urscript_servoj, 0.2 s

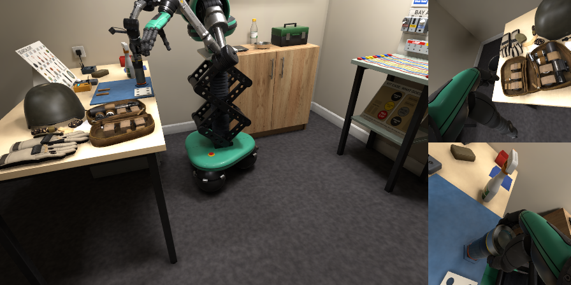R joints 111 -1 -112 80 99 -107 167, 454 7 910, 1 0 -100, -1 -100 0, 55, tips 15 13 125, 24 83 125, 6 83 126, -10 43 56, -22 42 51. L joints 3 47 49 134 45 -114 26, 345 479 1031, 0 1 -100, -85 -53 -1, 96, tips 15 12 123, 21 -106 124, 4 -106 125, -12 -107 122, -28 -104 102. Torso joints 230. Base. Camera 377 1552 1207, -19 -84 -51, -97 25 -5
servoj([1.9456, -0.0246, -1.9521, 1.4024, 1.7340, -1.8673, 2.9187]) # right
rq_move(110) # right
set_thumb([0.015, 0.013, 0.125]) # right
set_index([0.024, 0.083, 0.125]) # right
set_middle([0.006, 0.083, 0.126]) # right
set_ring([-0.010, 0.043, 0.056]) # right
set_little([-0.022, 0.042, 0.051]) # right
servoj([0.0476, 0.8143, 0.8502, 2.3319, 0.7837, -1.9922, 0.4475]) # left
rq_move(0) # left
set_thumb([0.015, 0.012, 0.123]) # left
set_index([0.021, -0.106, 0.124]) # left
set_middle([0.004, -0.106, 0.125]) # left
set_ring([-0.012, -0.107, 0.122]) # left
set_little([-0.028, -0.104, 0.102]) # left
set_torso([0.230])
set_base([0.000, 0.000, 0.0000])

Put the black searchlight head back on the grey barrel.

servoj([1.9477, -0.0216, -1.9452, 1.3989, 1.7420, -1.8704, 2.9201]) # right
rq_move(104) # right
set_thumb([0.015, 0.011, 0.125]) # right
set_middle([0.006, 0.084, 0.126]) # right
set_ring([-0.011, 0.043, 0.055]) # right
servoj([0.0471, 0.8130, 0.8517, 2.3311, 0.7843, -1.9919, 0.4459]) # left
set_base([0.000, 0.000, -0.0001])
